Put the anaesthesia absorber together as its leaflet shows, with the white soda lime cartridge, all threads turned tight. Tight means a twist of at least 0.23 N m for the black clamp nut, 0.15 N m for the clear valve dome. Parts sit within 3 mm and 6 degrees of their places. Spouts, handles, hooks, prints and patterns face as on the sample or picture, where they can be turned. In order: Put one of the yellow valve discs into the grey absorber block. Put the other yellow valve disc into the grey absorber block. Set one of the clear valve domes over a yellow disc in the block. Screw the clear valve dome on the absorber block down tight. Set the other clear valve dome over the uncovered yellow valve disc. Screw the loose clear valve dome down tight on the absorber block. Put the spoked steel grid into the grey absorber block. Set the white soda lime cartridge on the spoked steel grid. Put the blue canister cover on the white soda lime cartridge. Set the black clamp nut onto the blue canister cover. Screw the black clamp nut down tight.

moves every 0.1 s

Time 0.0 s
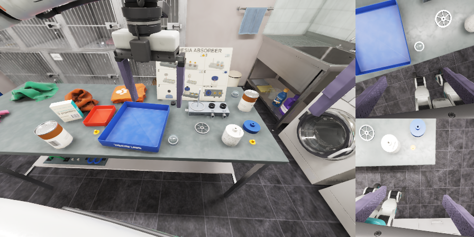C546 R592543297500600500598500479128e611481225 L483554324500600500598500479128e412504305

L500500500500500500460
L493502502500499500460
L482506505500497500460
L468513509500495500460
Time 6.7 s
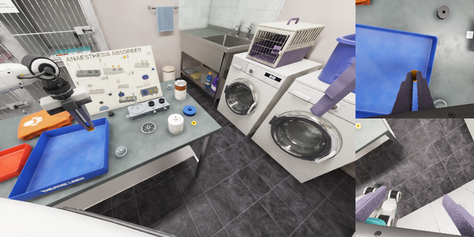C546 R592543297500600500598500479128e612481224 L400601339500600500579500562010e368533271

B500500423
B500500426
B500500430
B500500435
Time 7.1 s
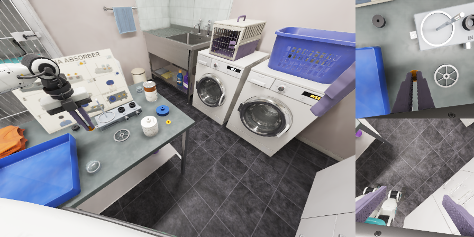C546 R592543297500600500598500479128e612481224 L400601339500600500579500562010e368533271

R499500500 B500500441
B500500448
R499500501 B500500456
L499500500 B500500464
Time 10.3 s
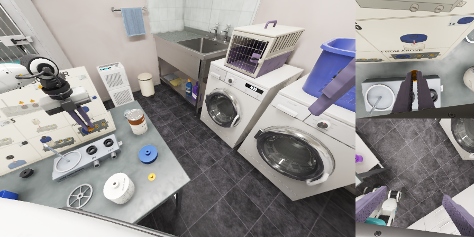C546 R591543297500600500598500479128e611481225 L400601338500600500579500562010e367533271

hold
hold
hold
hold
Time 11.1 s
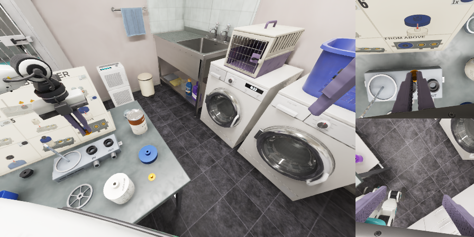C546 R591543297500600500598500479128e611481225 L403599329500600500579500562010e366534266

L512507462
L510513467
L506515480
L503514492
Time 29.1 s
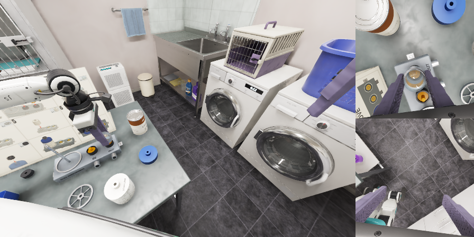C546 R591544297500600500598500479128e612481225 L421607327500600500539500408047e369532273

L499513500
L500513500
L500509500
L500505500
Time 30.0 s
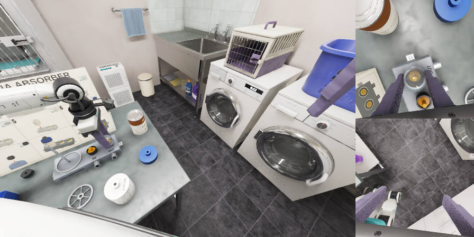C546 R591544297500600500598500479128e612481225 L420613327500600500539500408047e369534274

L500507500500522500500e502497501
L500504500500543500500
L500504500500552500500
L500504500500553500500
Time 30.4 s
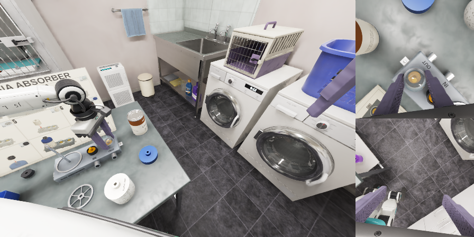C546 R591544297500600500598500479128e612481225 L420614327500600500487500401047e369533274

L500504500500553500500
L500504500500554500500
L500504500500554500500
L500503500500554500500e501498500
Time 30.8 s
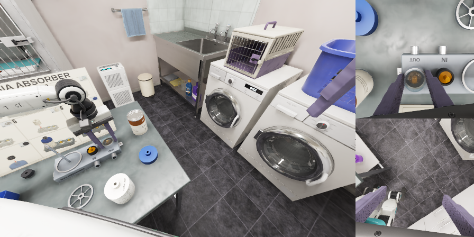C546 R591544297500600500598500479128e612481225 L420614327500600500419500442047e369534274

L500503501500554500500
L500503501500554500500
L500503501500554500500
L500503501500553500500
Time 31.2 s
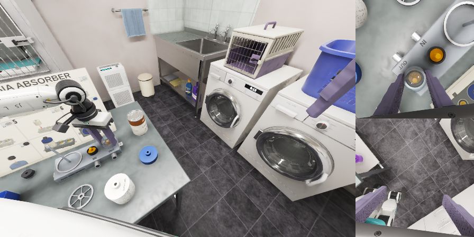C546 R591545298500600500598500479128e612482225 L420615327500600500400500510047e369534274

L500503501500553500500
L500503501500554500500e501498500
L500503501500554500500
L501503500500554500500
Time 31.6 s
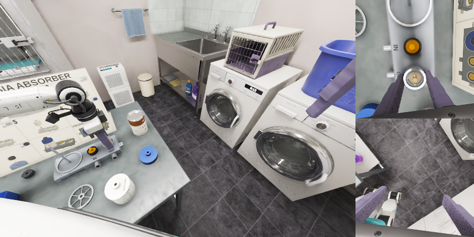C546 R591545298500600500598500479128e612482225 L420615327500600500447500585047e369534274

L501503500500554500500
L501503500500554500500
L501503500500553500500
Re499500500 L501503500500553500500e501498501
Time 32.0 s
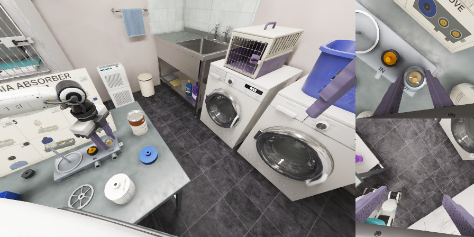C546 R591545297500600500598500479128e612482225 L420615327500600500525500597047e369534274

L501503500500554500500
L501503500500554500500
L500503500499554500500
L500503500499554500500
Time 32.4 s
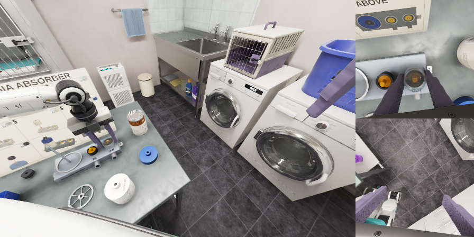C546 R591545297500600500598500479128e612481225 L420615327500600500588500547047e369534274

L500503500500554500500
Re499500500 L500502500500554500500e500498500
L500502500500553500500
L500502500500550500500
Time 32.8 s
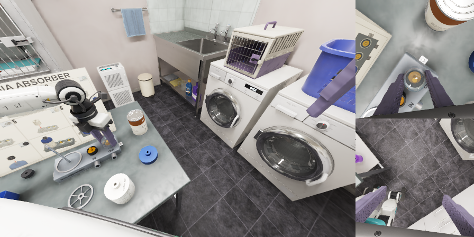C546 R591544297500600500598500479128e611481225 L420615327500600500595500468047e369533274

L500502500500531500500
L500502500500511500500
hold
hold
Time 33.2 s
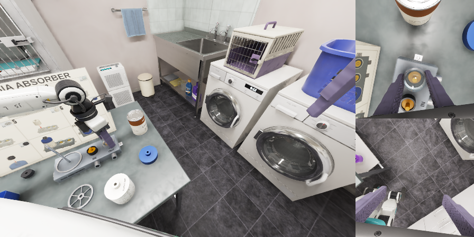C546 R591544297500600500598500479128e611481225 L420615327500600500582500443047e369533274

L500502500500500500510
hold
hold
hold
L500501500500496500500
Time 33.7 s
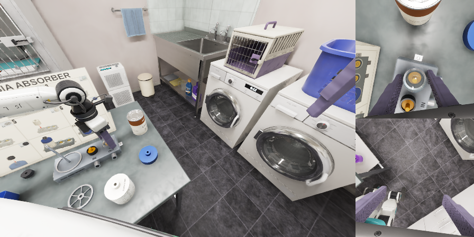C546 R591544297500600500598500479128e611481225 L420615327500600500582500443057e369533274

L500500500500477500500
L500500500500457500500
L500500500500448500500
L500500500500446500500e501498500
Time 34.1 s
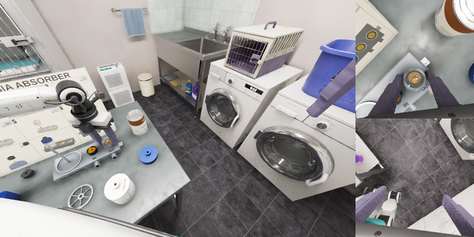C546 R591544297500600500598500479128e611481225 L420615327500600500600500505057e369534274

L500500500500446500500
L500500500500446500500
L500501499500446499500
L500500500500446499500
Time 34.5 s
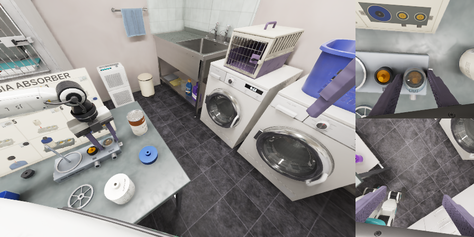C546 R591545297500600500598500479128e611481225 L420616327500600500571500570057e369534274

L500500500500446500500e501498500
L500500500500446500500
L500500500500446500500
L500500500500446500500
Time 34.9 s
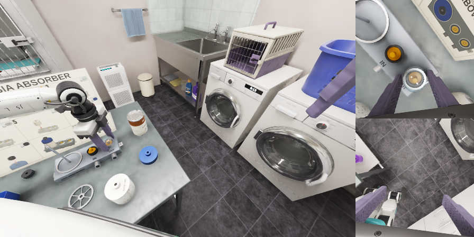C546 R591545297500600500598500479128e611481225 L420616327500600500485500599057e369534274

L500500500500446500500
Re499500500 L500500500500446500500e500497501
L500500500500446500500
L500499501500446500500
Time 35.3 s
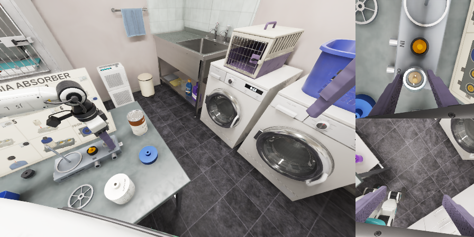C546 R591545297500600500598500479128e611481225 L420615327500600500417500556057e369533274

L500500500500446500500
L500500500500446500500
L500500500500446500500
L500500500500446500500
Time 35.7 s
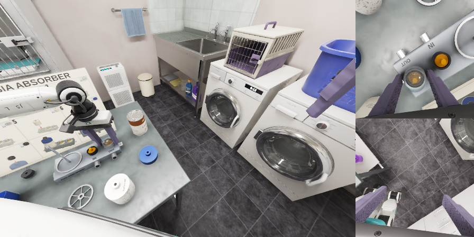C546 R591545297500600500598500479128e611481225 L420615327500600500403500476057e369534274

Re500501500 L500501500500447500500e500498500
L500500500500447500500
L500499500500446500500
L500500500500446500500
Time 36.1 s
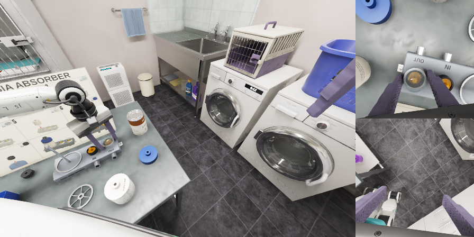C546 R591544297500600500598500479128e611481225 L420615327500600500452500412057e369534274

L500501500500446500500
L500500500500446500500
Re499500500 L500500499499446500500e501497502
L500500500499450500500
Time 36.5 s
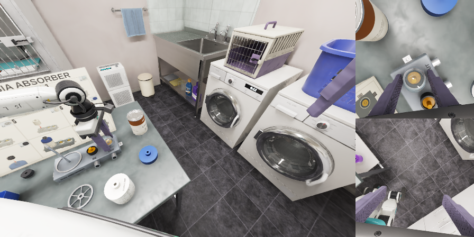C546 R591544297500600500598500479128e611481225 L420615327500600500531500405057e369533274

L500500501500469500500
hold
L500500500500499500500
L500499500500500500483
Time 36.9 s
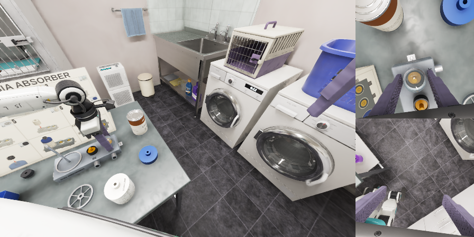C546 R591544297500600500598500479128e611481225 L420615327500600500548500412057e369533274

hold
L500500500
hold
hold
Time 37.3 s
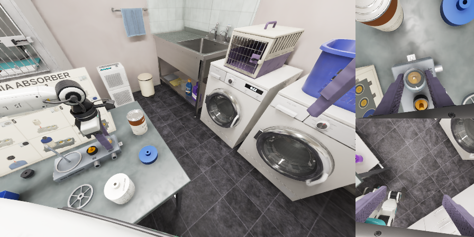C546 R591544297500600500598500479128e611481225 L420615327500600500548500412047e369533274

hold
L500500500500504500500
L500500500500523500500
L500500500500543500500
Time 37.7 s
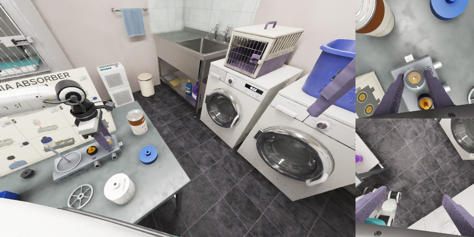C546 R591544297500600500598500479128e611481225 L420615327500600500525500403047e369533274

L500500500500552500500
L500500500500554500500
L500500500500554500500
L500500500500554500500e501498500
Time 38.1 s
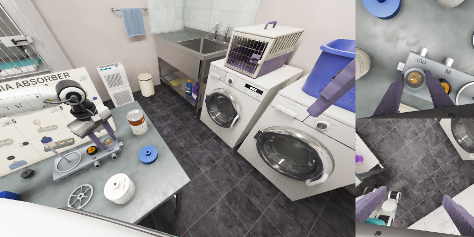C546 R591544297500600500598500479128e611481225 L420615327500600500446500416047e369534274

L500500500500554500500
L500500500500554500500
L500500500500554500500
L500500500500554500500
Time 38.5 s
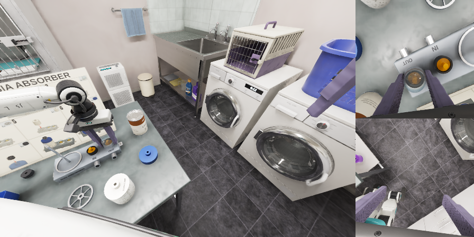C546 R591544297500600500598500479128e611481225 L420615327500600500404500473047e369534274

L500500501500554500500e500498499
L500500501500554500500
L500500501500554500500
L500500500500554499500
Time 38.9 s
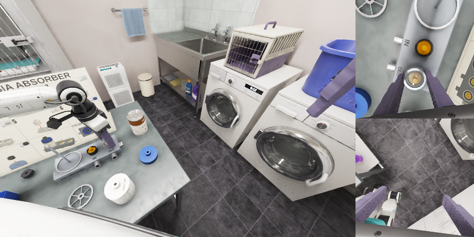C546 R591544297500600500598500479128e611481225 L420615327500600500421500562047e369534274

Re500500499 L500500500500554499500e500497500
L500500500500554500500
L501500500500554500500
L501500500500554500500
